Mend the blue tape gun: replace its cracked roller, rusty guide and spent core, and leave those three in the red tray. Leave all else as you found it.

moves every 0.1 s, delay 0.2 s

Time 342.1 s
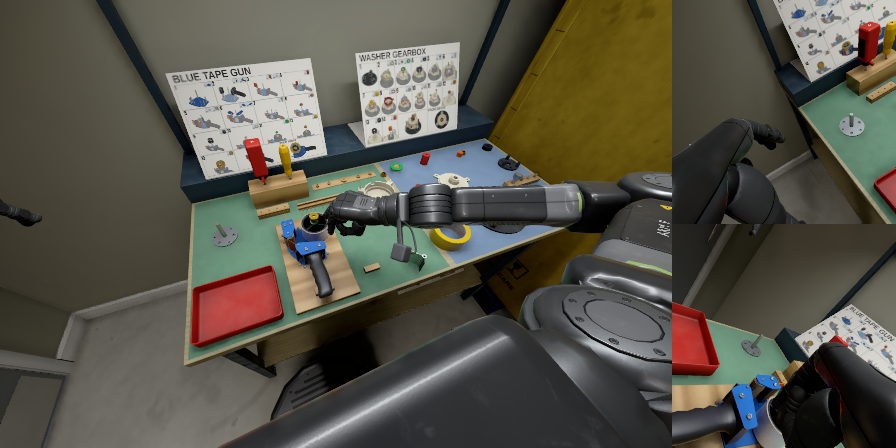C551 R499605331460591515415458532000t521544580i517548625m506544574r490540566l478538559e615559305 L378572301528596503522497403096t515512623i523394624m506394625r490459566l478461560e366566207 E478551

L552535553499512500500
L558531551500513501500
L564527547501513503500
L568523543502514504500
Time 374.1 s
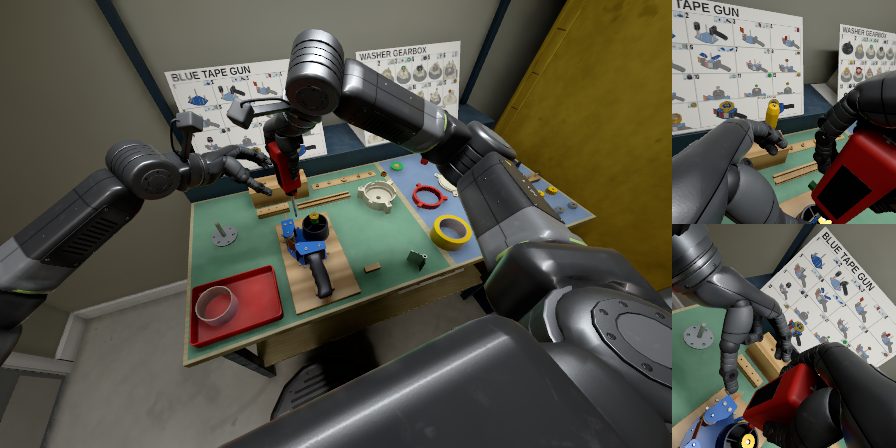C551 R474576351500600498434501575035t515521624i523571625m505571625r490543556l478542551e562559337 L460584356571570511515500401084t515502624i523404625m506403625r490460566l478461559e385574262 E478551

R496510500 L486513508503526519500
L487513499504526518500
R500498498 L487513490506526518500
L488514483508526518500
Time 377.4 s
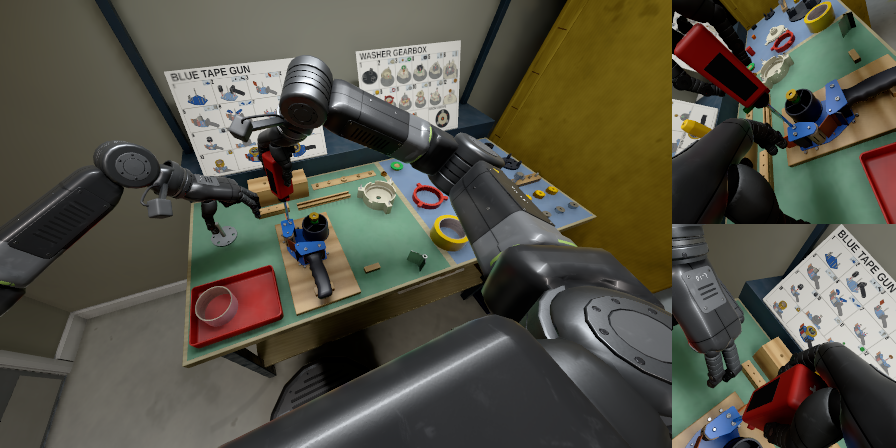C551 R469582353498600496433502574035t515520624i525570625m509571625r490543556l478542551e559564336 L441604338500600500417500445084t515503624i523404625m506403625r490460566l478461559e382569261 E478551

R500507500
R501509499
R501511499
R501509499t505550475i497473490m499477490
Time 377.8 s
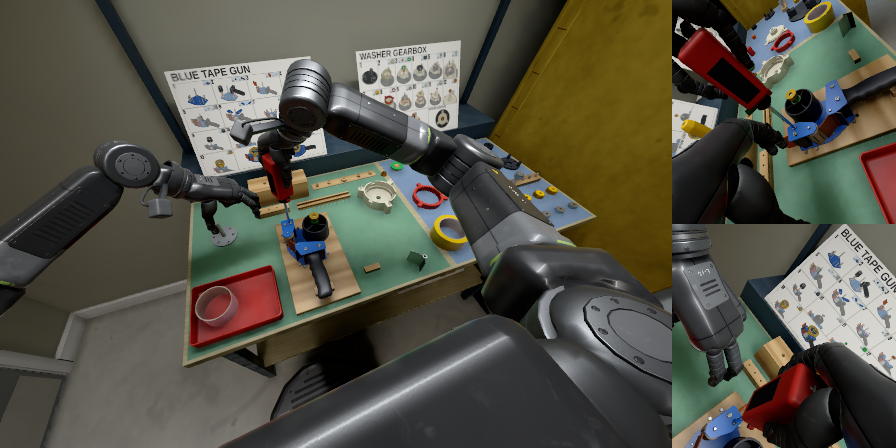C551 R469584354499600496432502574035t516520624i524570625m507570625r490543556l478542551e559565336 L441604338500600500417500445084t515503624i523404625m506403625r490460566l478461559e382569261 E478551

R501508500
R501507500t501550476m500476489
R501506500
hold
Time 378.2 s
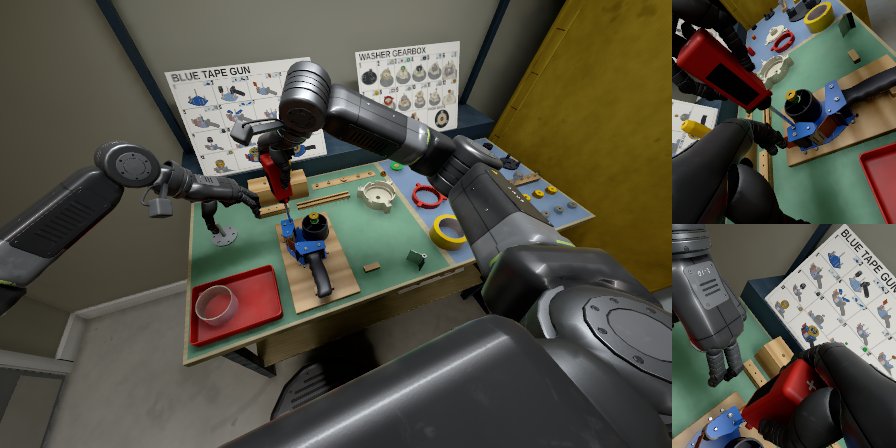C551 R468584354499600496433502574035t521521624i524572625m505569625r490543556l478542551e559565337 L441604338500600500417500445084t515503624i523404625m506403625r490460566l478461559e382569262 E478551

hold
R502506498
hold
R501505499
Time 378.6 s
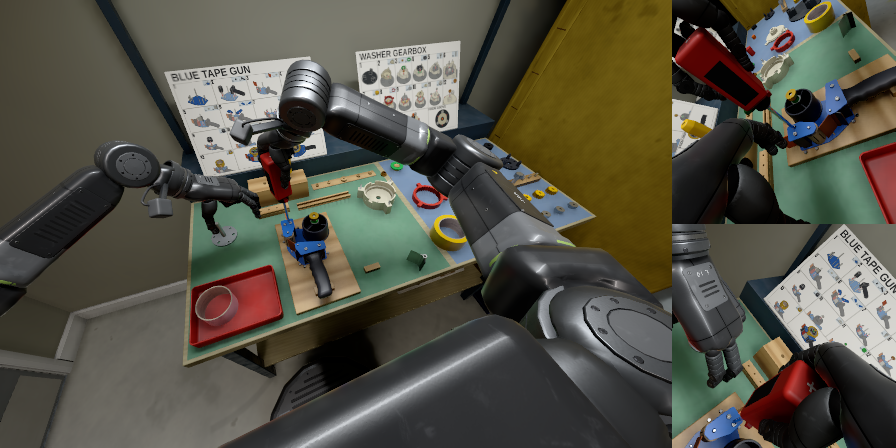C551 R468584354499600497433502574035t521520624i525571625m508569625r490543556l478542551e559565336 L441604338500600500417500445084t515503624i523404625m506403625r490460566l478461559e382569261 E478551

hold
hold
hold
R501506499
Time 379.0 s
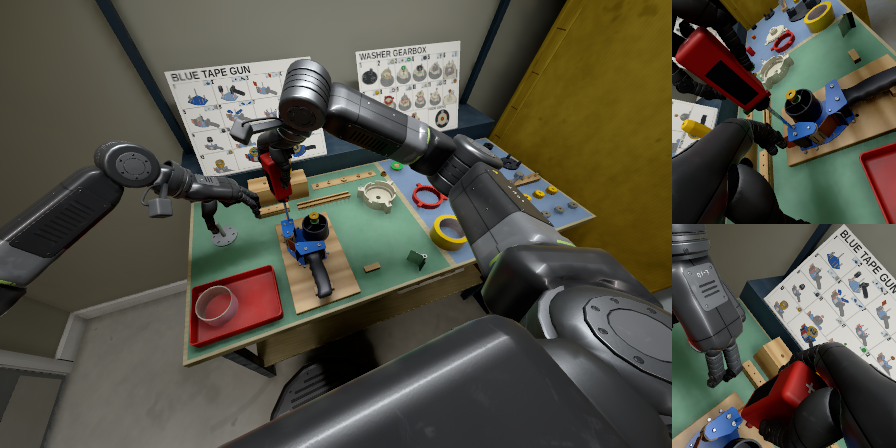C551 R468584354499600497433502574035t520520624i525571625m508569625r490543556l478542551e559565336 L441604338500600500416500445084t515503624i523404625m506403625r490460566l478461559e382569261 E478551

R500505500t503550476
R501499499
R501493498
R501492498
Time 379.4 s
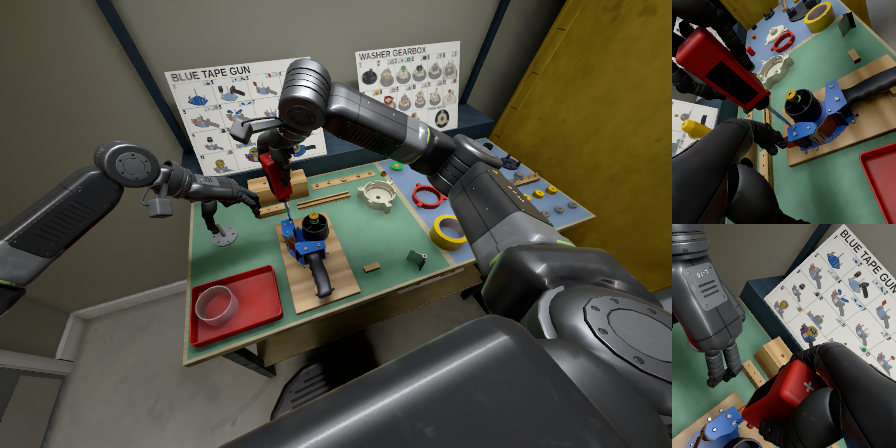C551 R468583354499600497433502574035t520520624i525571625m508569625r490543556l478542551e559565337 L441604338500600500417500445084t515503624i523404625m506403625r490460566l478461559e382569261 E478551

hold
hold
hold
Rt504550476m497475488
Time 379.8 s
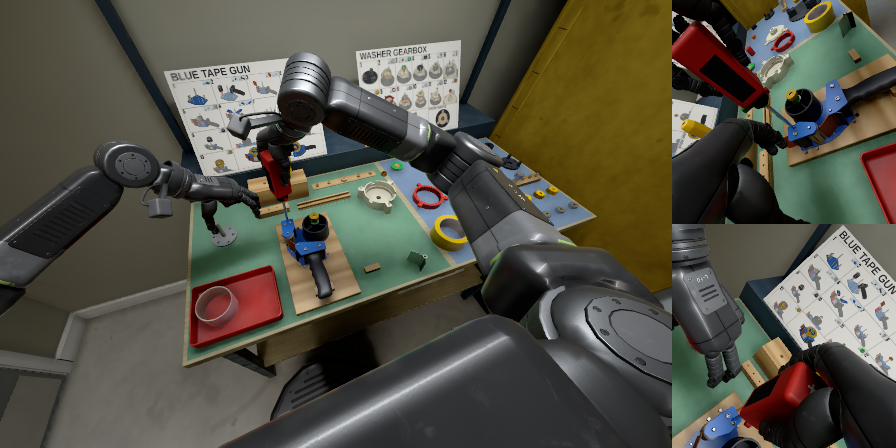C551 R469582353499600496433502574035t520520624i525571625m508570625r490543556l478542551e559564336 L441604338500600500416500445084t515503624i523404625m506403625r490460566l478461559e382569261 E478551

hold
hold
hold
R502499499502493500500
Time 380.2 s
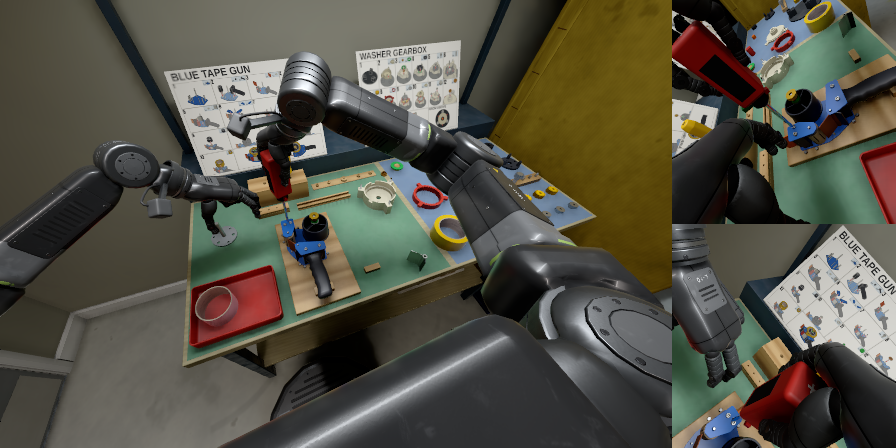C551 R469582353499600496433502574035t521520624i525571625m507569625r490543556l478542551e559564336 L441603338500600500417500445084t515503624i523404625m506403625r490460566l478461559e382569261 E478551

R503500500503488499500
R503500500502491499500
hold
hold
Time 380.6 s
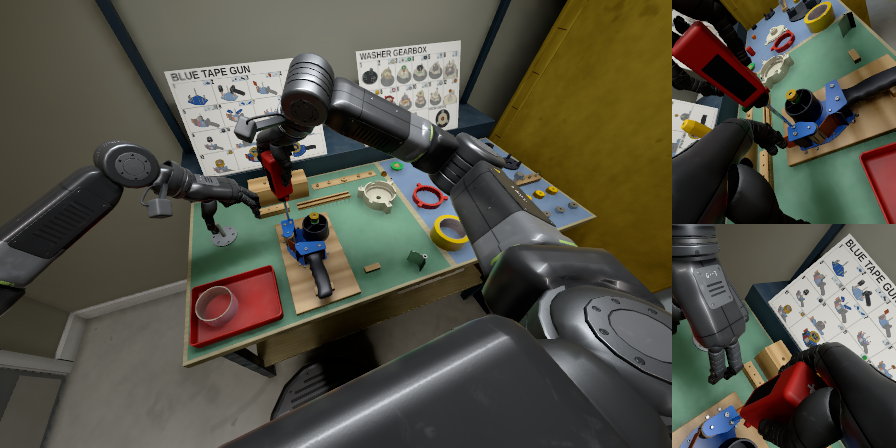C551 R469582354500600498427501568035t521520624i525571625m507569625r490543556l478542551e560564336 L441604338500600500417500445084t515503624i523404625m506403625r490460566l478461559e382569261 E478551

R500498499
R500498499500499501500
R499501500500493501500
R499504500499489500500
R500507500499491500500t504550475
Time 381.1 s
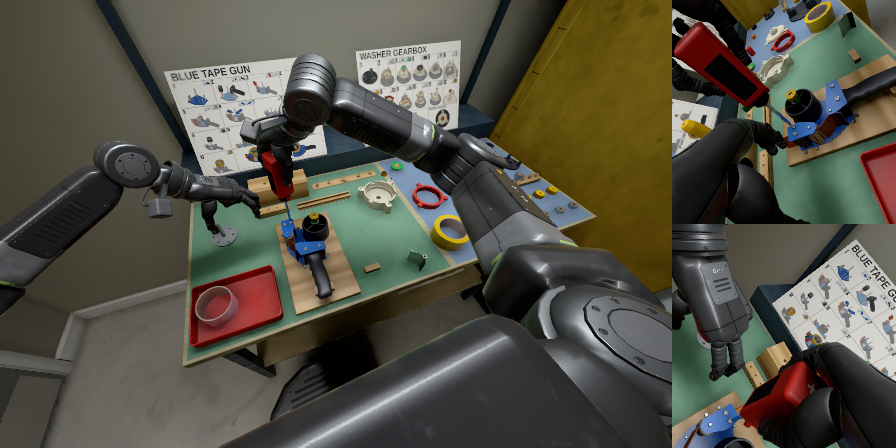C551 R469582354500600499424501565035t521520624i525571625m507569625r490543556l478542551e561564336 L441604338500600500417500445084t515503624i523404625m506403625r490460566l478461559e382569261 E478551

R500508500
R500510499
R500510499
R501508499
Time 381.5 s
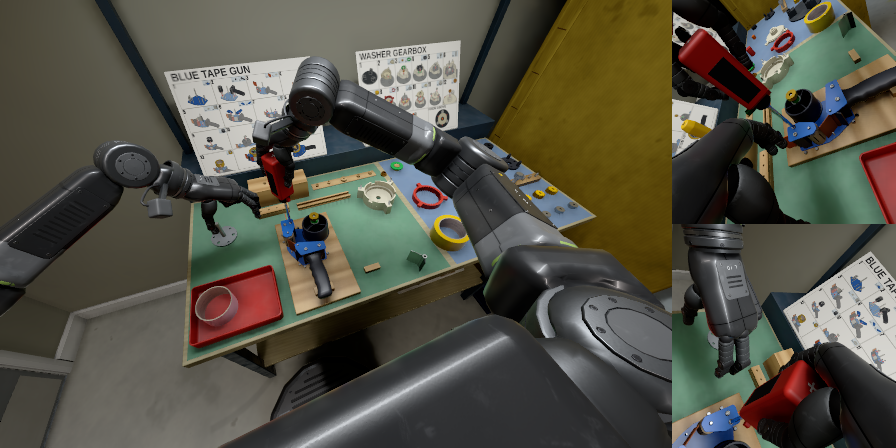C551 R469584355500600498417501556035t523520624i525571625m507569625r490543556l478542551e561566336 L441603338500600500417500445084t515503624i523404625m506403625r490460566l478461559e382569261 E478551

R501507500
R501506500
Rt499550476m499478489
R501506499
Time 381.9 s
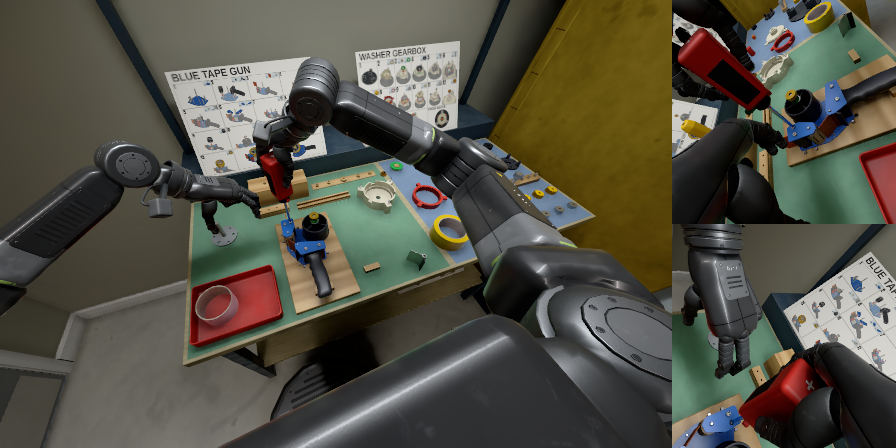C551 R469584355500600498418501557034t526521624i524572625m506568624r490543556l478542551e561566336 L441604338500600500417500445084t515503624i523404625m506403625r490460566l478461559e382569262 E478551

hold
R501505499
Rt498550476
hold
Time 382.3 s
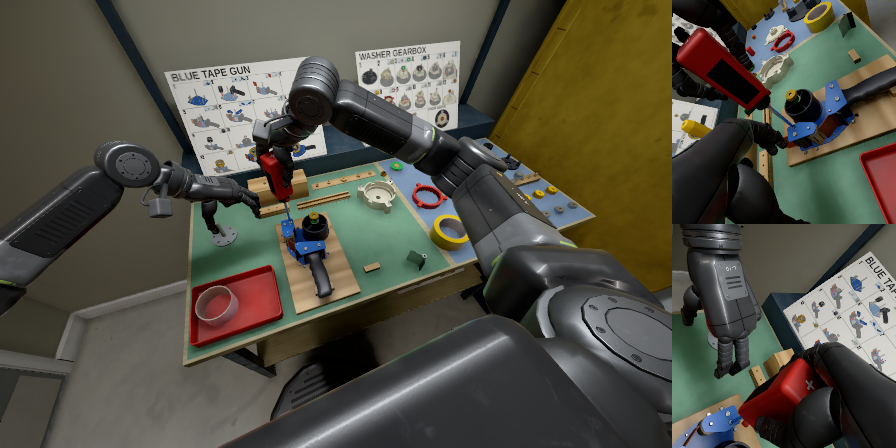C551 R469584355500600498418501557034t526520624i525571625m508568624r490543556l478542551e561566336 L441604338500600500417500445084t515503624i523404625m506403625r490460566l478461559e382569262 E478551

hold
hold
R501498498t497550477i496473491
R501492498
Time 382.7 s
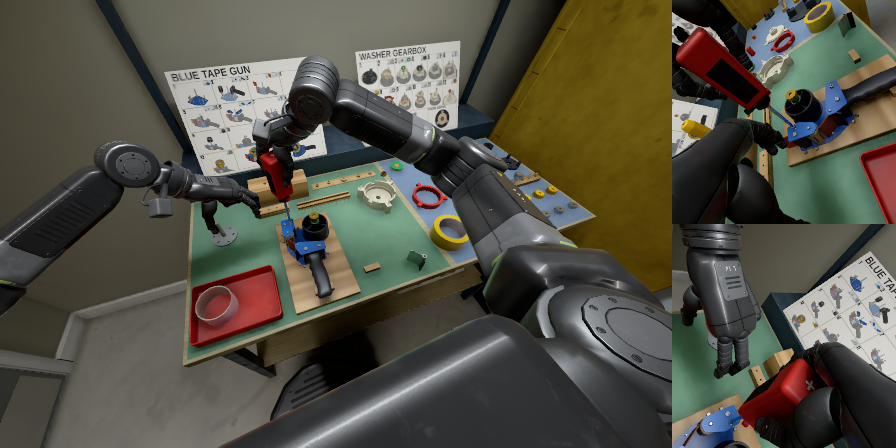C551 R469584355500600498418501557034t525520624i525571625m508568624r490543556l478542551e561566336 L441604338500600500416500445084t515503624i523404625m506403625r490460566l478461559e382569261 E478551

R500491499
hold
hold
hold
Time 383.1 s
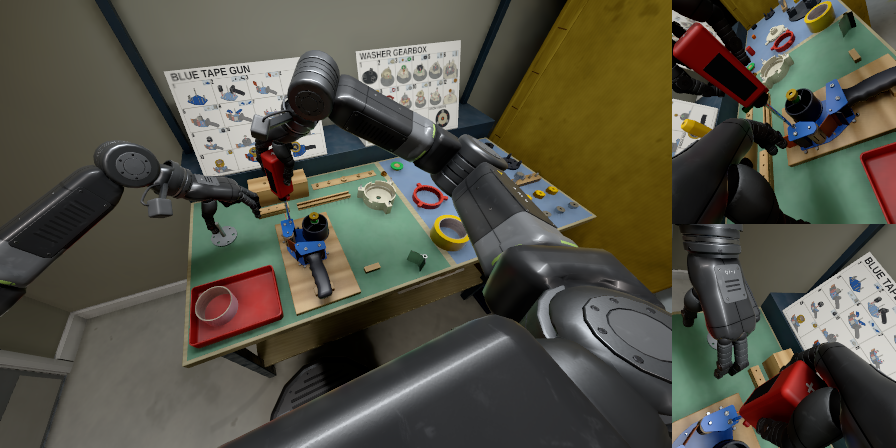C551 R469582354501600498418502557035t523520624i524571625m508568624r490543556l478542551e561564336 L441604338500600500417500445084t515503624i523404625m506403625r490460566l478461559e382569261 E478551

hold
hold
hold
hold
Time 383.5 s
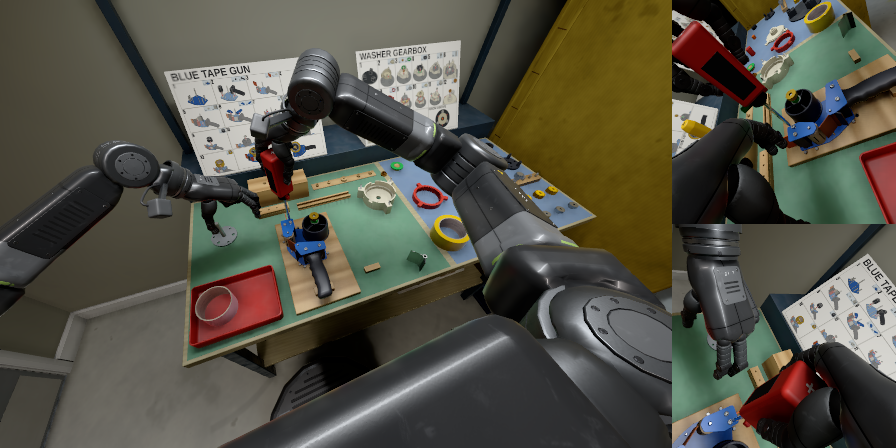C551 R469582354500600498418501557035t523520624i524571625m508568624r490543556l478542551e561564336 L441603338500600500417500445084t515503624i523404625m506403625r490460566l478461559e382569261 E478551

R501500499500499500500
R501505500499497500500
R501508500499496500500
R501510500
R501511499
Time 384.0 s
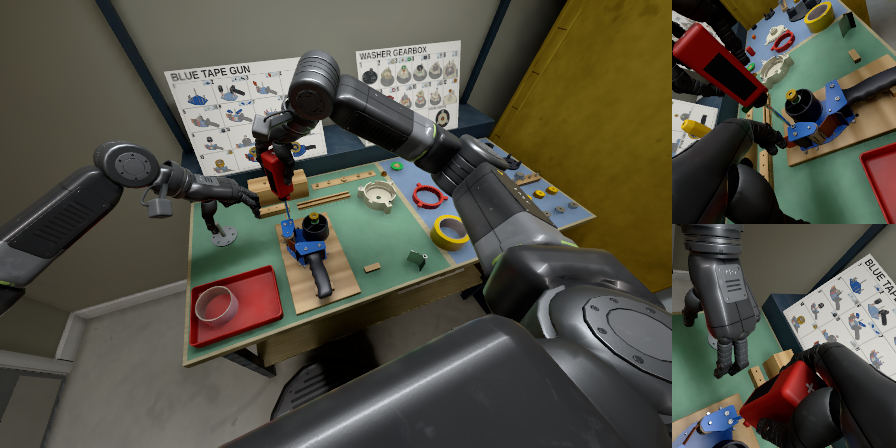C551 R469583354501600497417502555035t523520624i524571625m508568624r490543556l478542551e561565336 L441603338500600500417500445084t515503624i523404625m506403625r490460566l478461559e382569261 E478551

hold
R500508500
R500507500t498550476i497474491
R501506500
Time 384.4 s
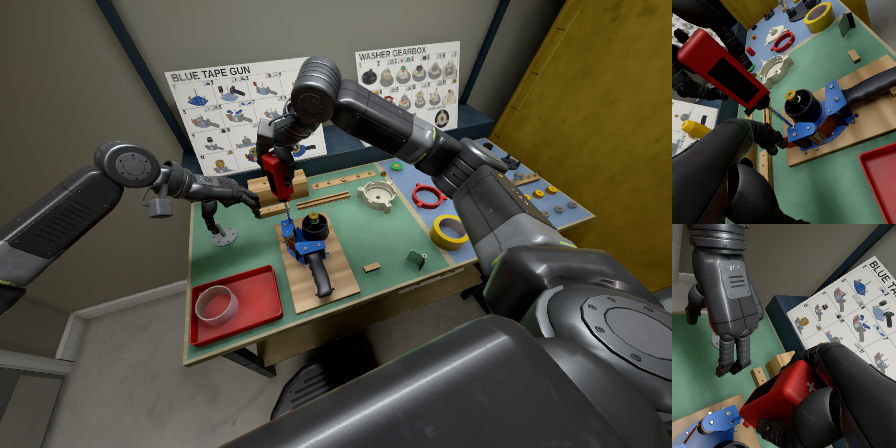C551 R469584355500600497415501553035t523520624i524571625m508568624r490543556l478542551e561566336 L441603338500600500417500445084t515503624i523404625m506403625r490460566l478461559e382569262 E478551

hold
R501505499
hold
Rt502550476m497475488
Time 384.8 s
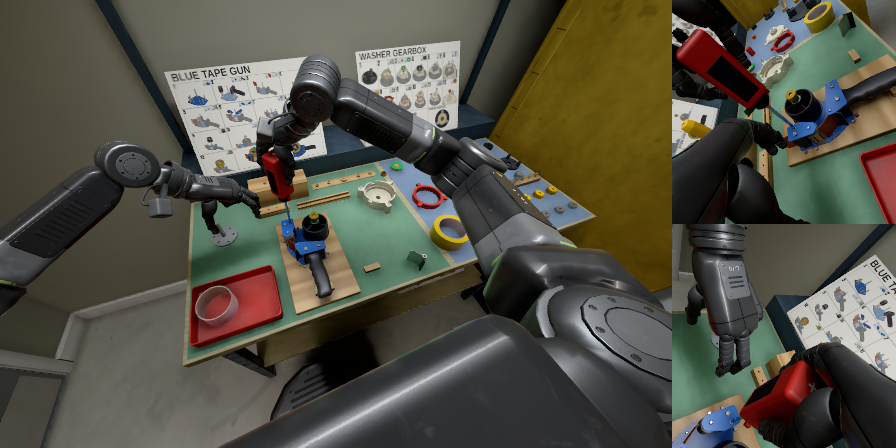C551 R469584355500600497415502553035t520520624i524571625m508569624r490543556l478542551e561566336 L441604338500600500417500445084t515503624i523404625m506403625r490460566l478461559e382569261 E478551

hold
hold
hold
R501498499
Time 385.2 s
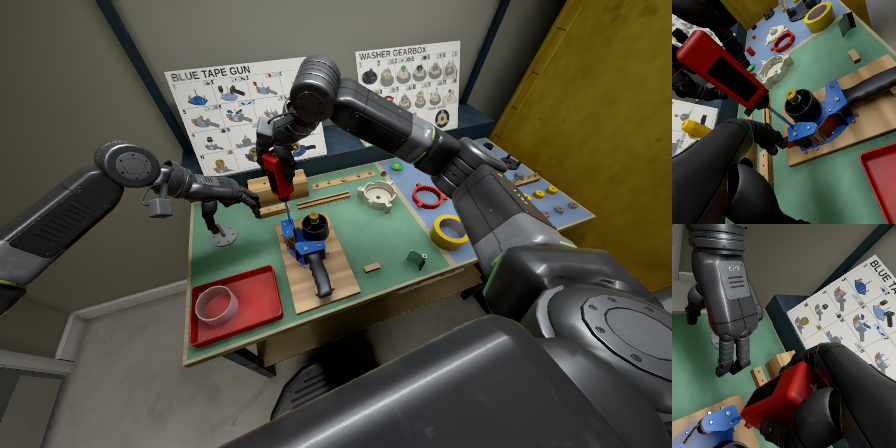C551 R469584355500600497415502553035t519521624i524571625m506570625r490543556l478542551e561566336 L441604338500600500416500445084t515503624i523404625m506403625r490460566l478461559e382569261 E478551

R501492499t504550476m500475489
R501492499
hold
R501497497m497474488
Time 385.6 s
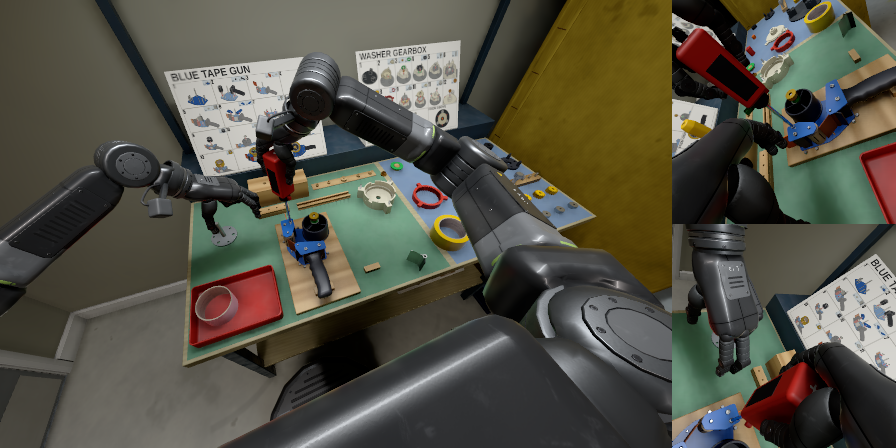C551 R469583355501600496415503553035t519521624i524572625m506570625r490543556l478542551e561565336 L441604338500600500417500445084t515503624i523404625m506403625r490460566l478461559e382569261 E478551

hold
hold
hold
R500498499500501500500
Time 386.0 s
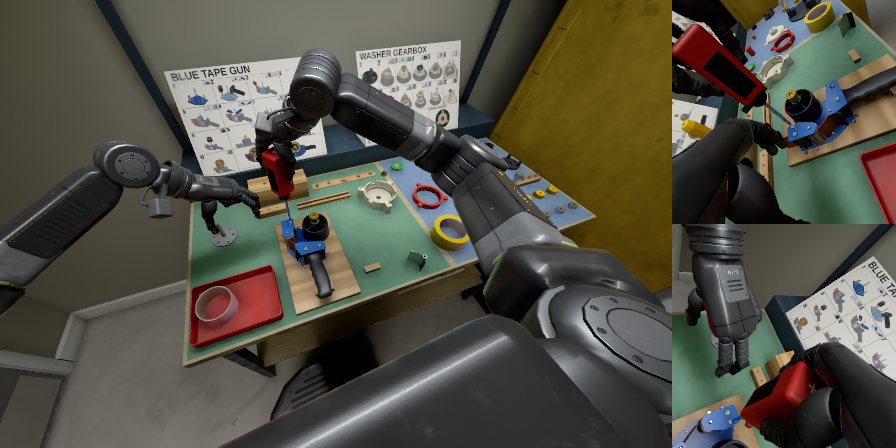C551 R469582355500600497415502553035t519521624i524572625m506570625r490543556l478542551e561565336 L441603338500600500416500445084t515503624i523404625m506403625r490460566l478461559e382569261 E478551

R500502498500504501500
R500505497501507501500
R500509497501506500500t505550476
R500509498
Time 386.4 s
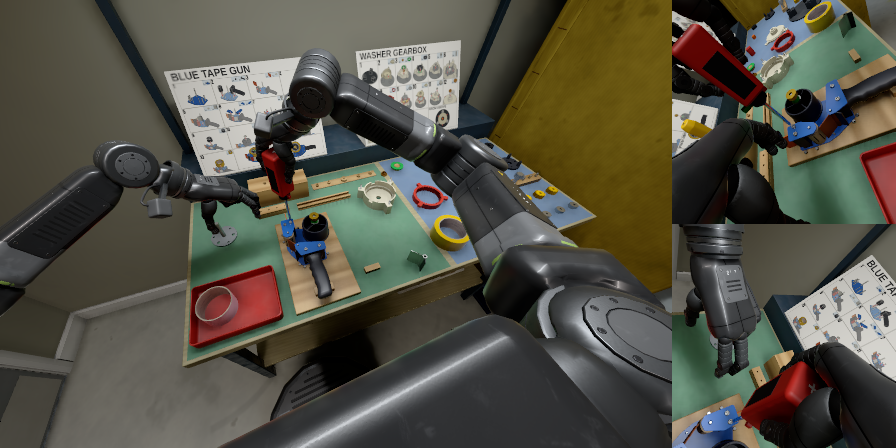C551 R469582354500600497417502555035t519521624i524572625m506570625r490543556l478542551e561565335 L441604338500600500417500445084t515503624i523404625m506403625r490460566l478461559e382569261 E478551

R500510499
hold
R501508500m499477489
R501507500
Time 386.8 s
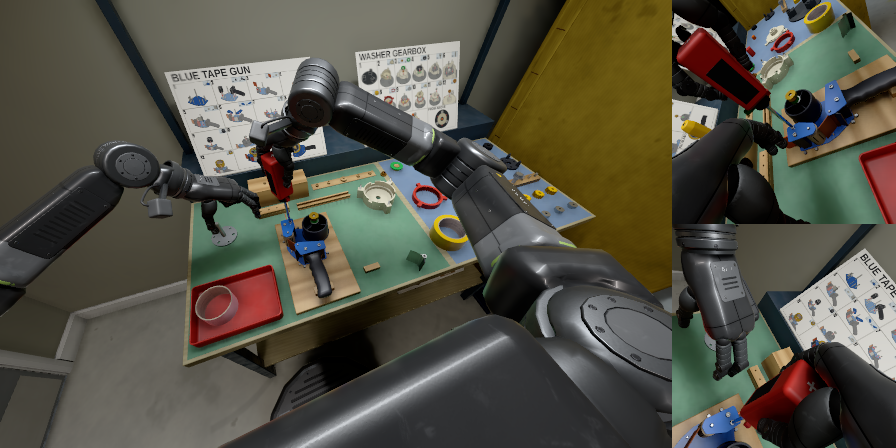C551 R469584355499600498420500560034t523520624i523572625m506568624r490543556l478542551e561566336 L441603338500600500417500445084t515503624i523404625m506403625r490460566l478461559e382569262 E478551

R501506500
Rt498550476i498473491m502480491
hold
R501505499
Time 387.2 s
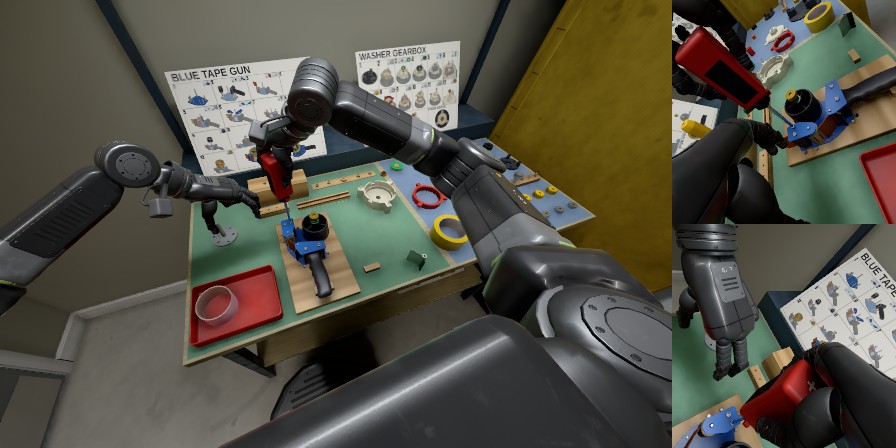C551 R469584355499600498420501560034t525521624i522572625m503567624r490543556l478542551e561566336 L441604338500600500417500445084t515503624i523404625m506403625r490460566l478461559e382569261 E478551

Rt497550476m500478490
hold
hold
R501498499
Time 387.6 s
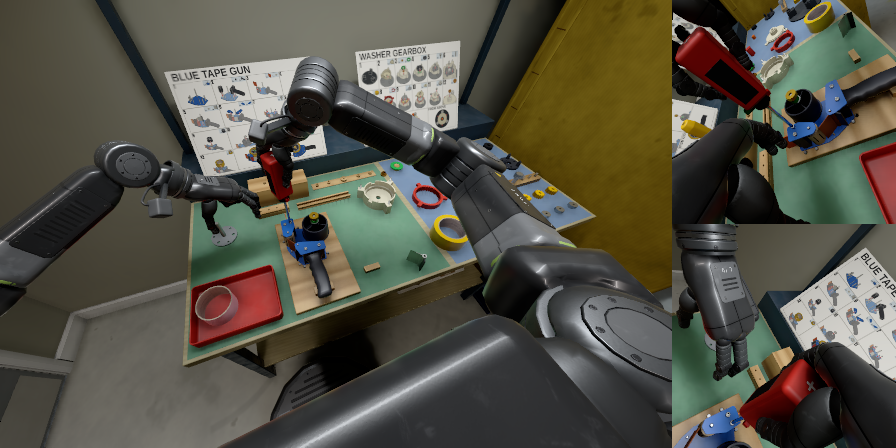C551 R469584355499600498420501560034t524520624i523571625m506568625r490543556l478542551e561566336 L441604338500600500416500445084t515503624i523404625m506403625r490460566l478461559e382569261 E478551

R501491499i498474491m497476488
R501491499
hold
Rm503478489
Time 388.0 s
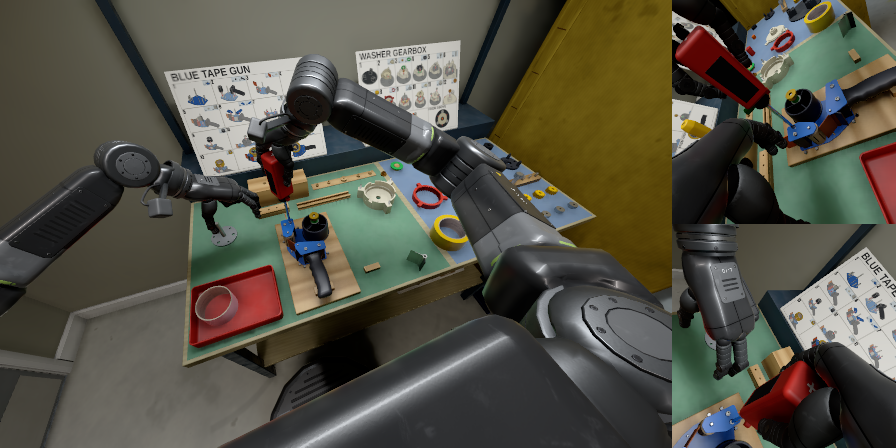C551 R469583354500600497420502560035t521520624i524571625m506569625r490543556l478542551e560565336 L441604338500600500417500445084t515503624i523404625m506403625r490460566l478461559e382569261 E478551

hold
hold
hold
Rm500475488
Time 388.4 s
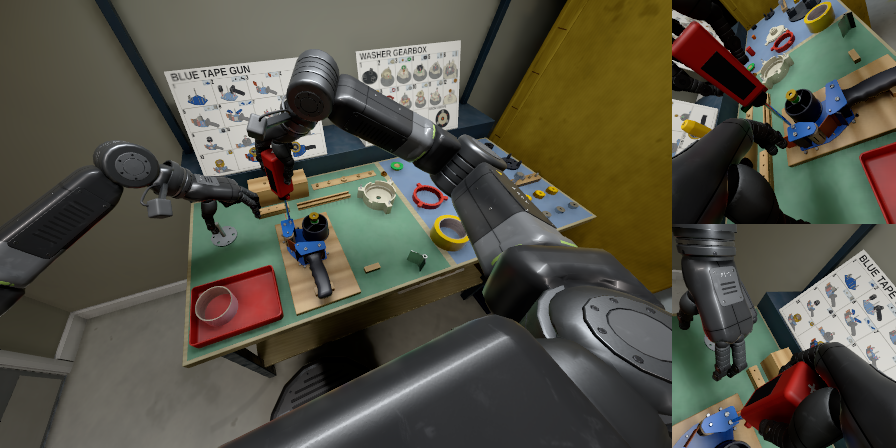C551 R469582354500600498420501560035t520520624i525571625m504569625r490543556l478542551e561565336 L441603338500600500416500445084t515503624i523404625m506403625r490460566l478461559e382569261 E478551

hold
R500496499
R501494499
R497493497
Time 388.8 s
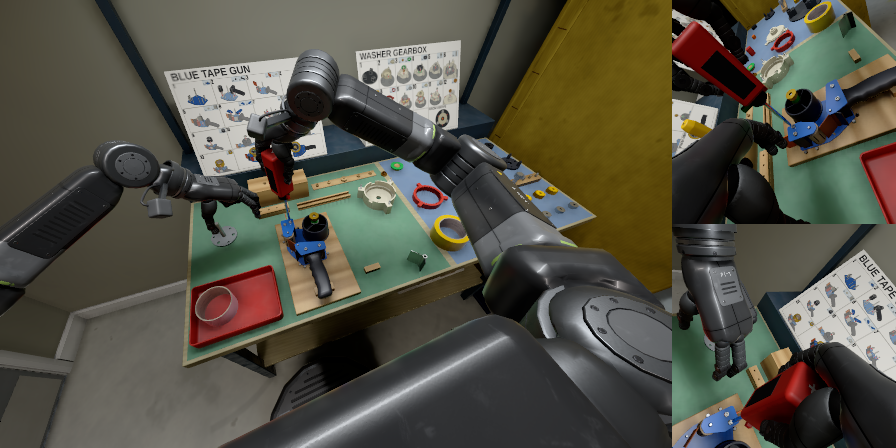C551 R469582354500600498420501560035t519520624i525571625m503569625r490543556l478542551e561565336 L441604338500600500417500445084t515503624i523404625m506403625r490460566l478461559e382569261 E478551

R490495495
R488499494501499500500
R493503496
R498503498
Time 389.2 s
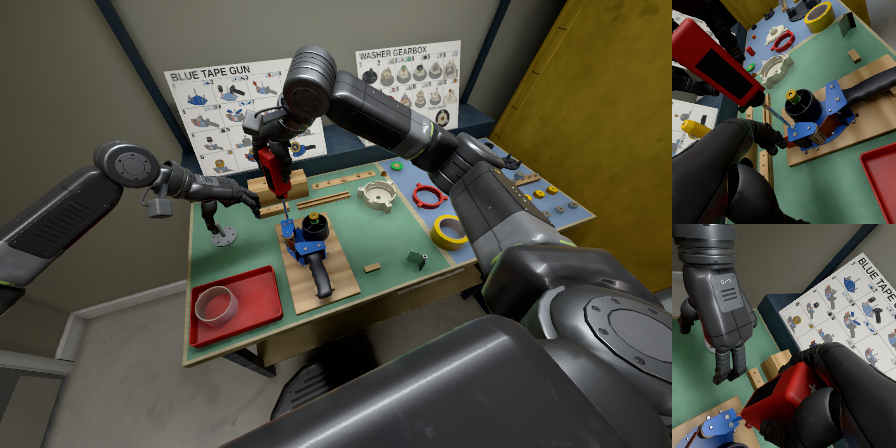C551 R468580354500600498420501560035t519520624i525571625m503569625r490543556l478542551e559564336 L441603338500600500416500445084t515503624i523404625m506403625r490460566l478461559e382569261 E478551

hold
R501498499
hold
hold
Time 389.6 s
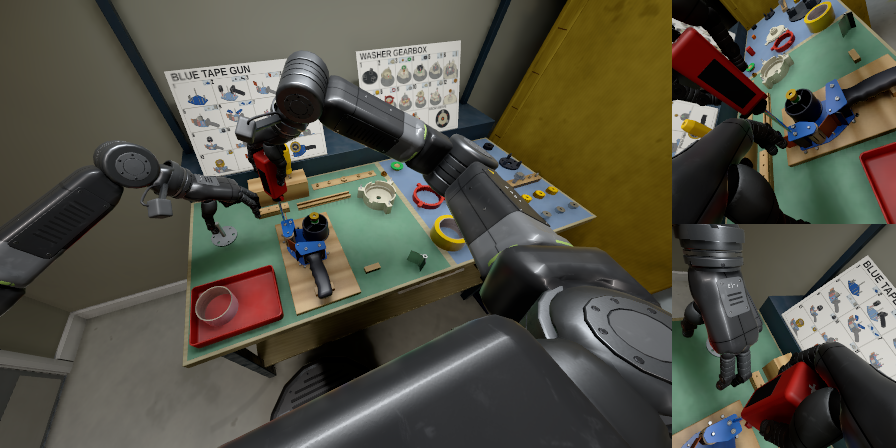C551 R465582353500600498419501559035t519520624i525571625m503569625r490543556l478542551e557565336 L441604338500600500416500445084t515503624i523404625m506403625r490460566l478461559e382569261 E478551

R501500498
R501505498
R501508498499500500500
R501510499
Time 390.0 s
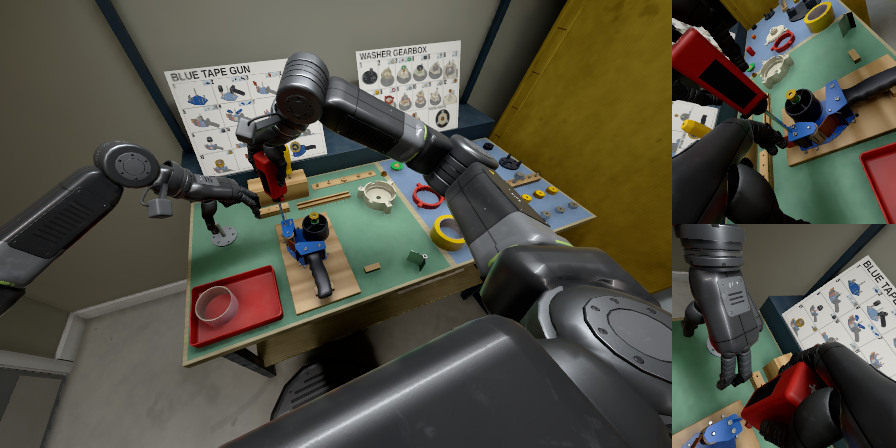C551 R465582352500600499419501559035t519520624i525571625m503569625r490543556l478542551e557565336 L441604338500600500416500445084t515503624i523404625m506403625r490460566l478461559e382569261 E478551

R501509499t503550476i496473490
R501511499
R501510499
R501507499
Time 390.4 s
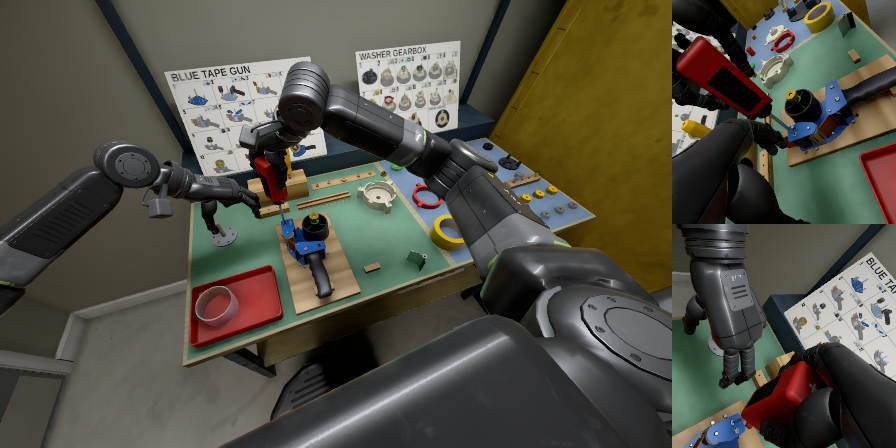C551 R465585353499600498419500559035t519520624i524571625m503569624r490543556l478542551e558567336 L441603338500600500417500445084t515503624i523404625m506403625r490460566l478461559e382569261 E478551

Ri497473491m503477490
R501506499
R501506499
R501505499
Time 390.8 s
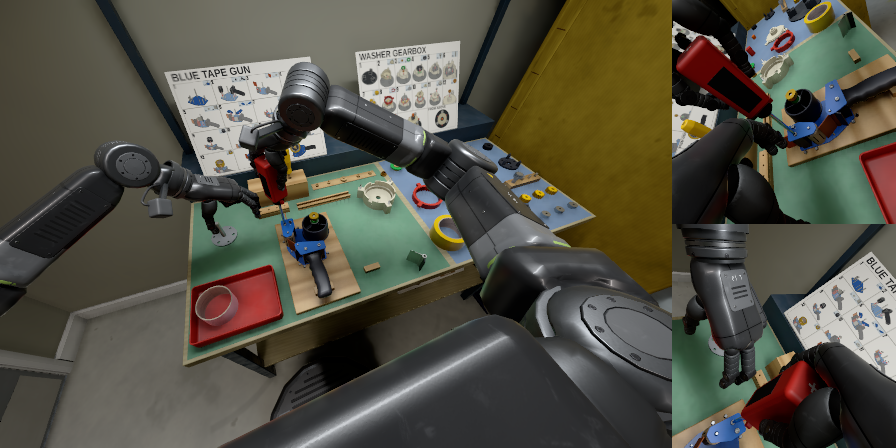C551 R465585353499600498419501559035t520520624i524571625m504569624r490543556l478542551e558567336 L441604338500600500417500445084t515503624i523404625m506403625r490460566l478461559e382569262 E478551

hold
hold
hold
Rm498475489
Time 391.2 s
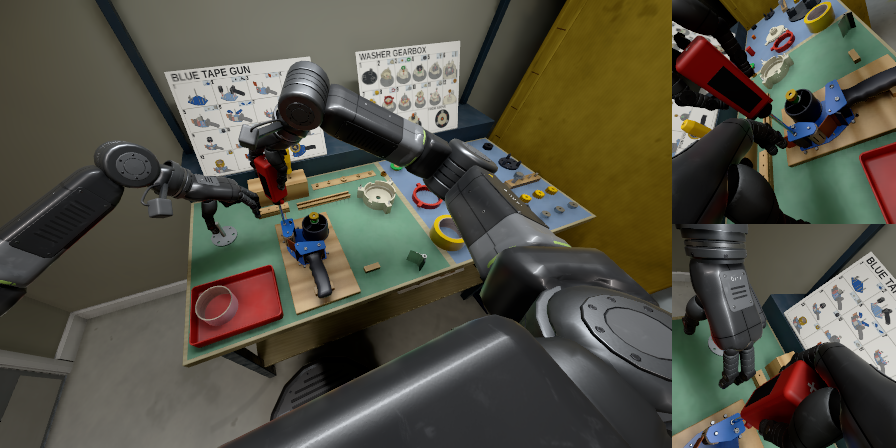C551 R465585353499600498419501559035t520520624i524571625m507569625r490543556l478542551e558567336 L441604338500600500417500445084t515503624i523404625m506403625r490460566l478461559e382569261 E478551

hold
hold
hold
hold
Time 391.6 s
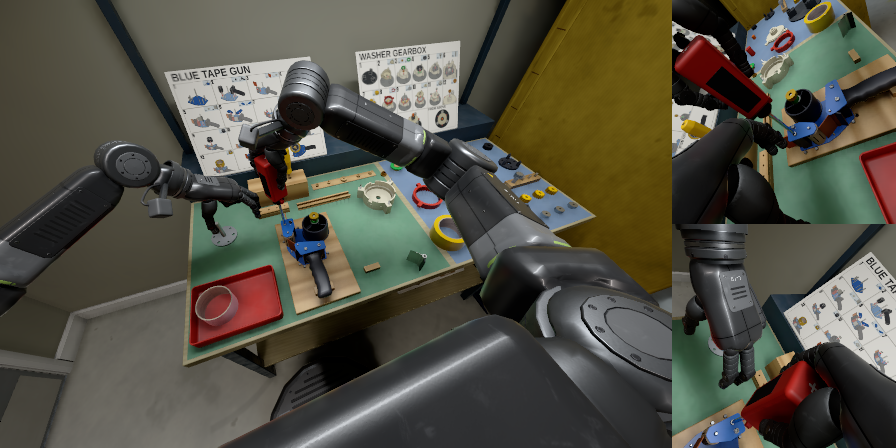C551 R465584353499600498419501559034t520521624i523572625m503569625r490543556l478542551e558567336 L441604338500600500416500445084t515503624i523404625m506403625r490460566l478461559e382569261 E478551

R501505499t502550476m502477490
hold
hold
hold
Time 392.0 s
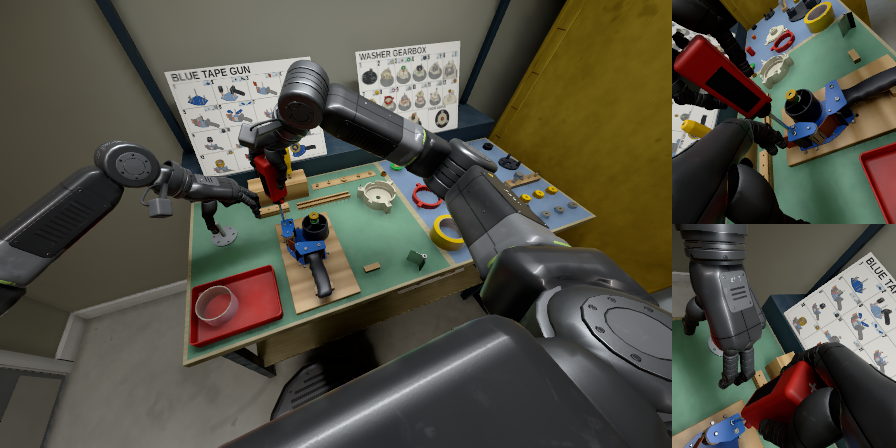C551 R465584353499600498419501559034t521521624i523572625m503569625r490543556l478542551e558567336 L441604338500600500417500445084t515503624i523404625m506403625r490460566l478461559e382569261 E478551

hold
R502505498
hold
hold
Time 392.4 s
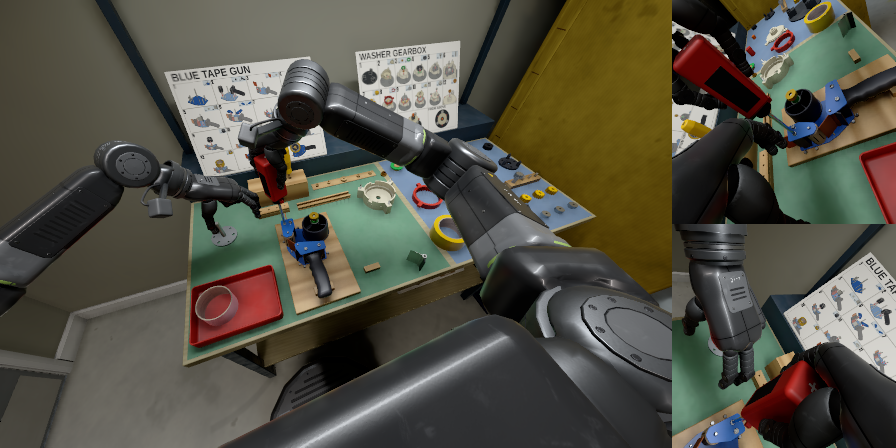C551 R465584353499600498419501559034t521521624i523572625m503569625r490543556l478542551e557566336 L441604338500600500417500445084t515503624i523404625m506403625r490460566l478461559e382569261 E478551

hold
R501505499
hold
hold
